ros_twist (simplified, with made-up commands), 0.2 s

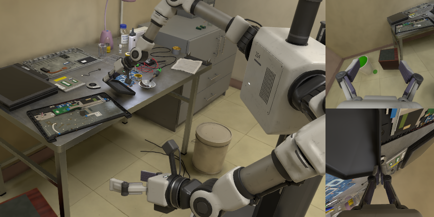R 632 -568 814, 66 -24 -71, 72 47 52, 3. L 590 329 986, 70 -64 -32, -71 -61 -35, 96. Camera 642 886 1511, -18 -85 -50, -98 15 10

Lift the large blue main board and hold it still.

right_twist: {linear: {x: -0.008, y: -0.001, z: 0.010}, angular: {x: 0.05, y: -0.08, z: 0.01}}
right_gripper: {position: 0.000}
left_twist: {linear: {x: 0.000, y: 0.000, z: 0.000}, angular: {x: 0.00, y: 0.00, z: 0.00}}
left_gripper: {position: 0.096}
